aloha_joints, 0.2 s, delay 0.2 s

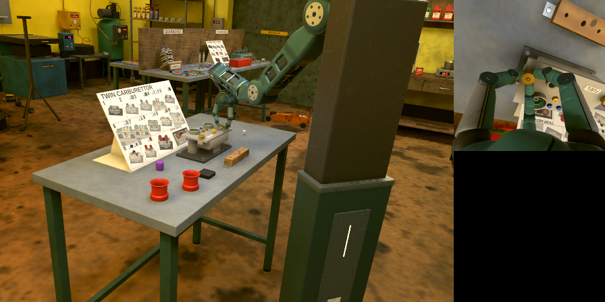R joints -18 35 68 -38 -91 -109, 585 90 108, 0 1 -100, -53 85 0, 20, tips 0 -20 152, 14 8 151, -16 9 152. Torso joints 816. Base. Camera -829 619 545, 87 -34 -35, -34 -94 7
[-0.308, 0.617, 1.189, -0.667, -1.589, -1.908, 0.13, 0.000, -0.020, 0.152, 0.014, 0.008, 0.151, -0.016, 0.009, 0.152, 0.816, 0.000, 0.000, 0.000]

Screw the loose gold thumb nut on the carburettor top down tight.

[-0.292, 0.872, 0.689, -0.622, -1.903, -1.126, 0.03, 0.000, -0.010, 0.148, 0.005, 0.003, 0.146, -0.004, 0.001, 0.145, 0.816, 0.000, 0.000, 0.000]
